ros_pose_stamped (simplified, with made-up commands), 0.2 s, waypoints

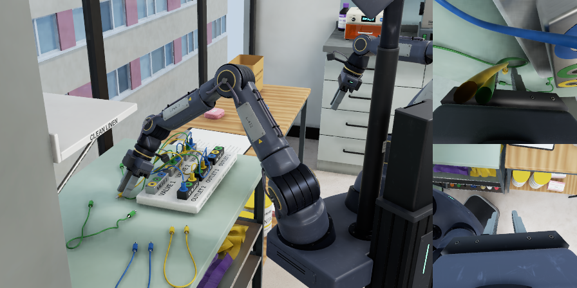R 332 -238 212, 26 26 -93, 71 -71 0, 30. L 523 482 21, 3 56 -83, -100 5 0, 28. Base. Camera -786 1046 788, 75 -53 -40, -58 -82 -1
right_pose: {position: {x: 0.3319, y: -0.2384, z: 0.2116}, orientation: {x: -0.907, y: -0.375, z: -0.175, w: 0.073}}
right_gripper: {position: 0.0303}
left_pose: {position: {x: 0.5229, y: 0.4816, z: 0.0206}, orientation: {x: -0.659, y: 0.694, z: 0.200, w: 0.212}}
left_gripper: {position: 0.0279}
base: {forward: 0.0000, left: 0.0000, turn_left: 0.000}

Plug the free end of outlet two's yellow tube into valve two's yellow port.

right_pose: {position: {x: 0.3317, y: -0.2388, z: 0.2116}, orientation: {x: -0.907, y: -0.375, z: -0.175, w: 0.073}}
left_pose: {position: {x: 0.5231, y: 0.4817, z: 0.0210}, orientation: {x: -0.658, y: 0.694, z: 0.199, w: 0.212}}
left_gripper: {position: 0.0000}
base: {forward: 0.0004, left: -0.0006, turn_left: 0.000}
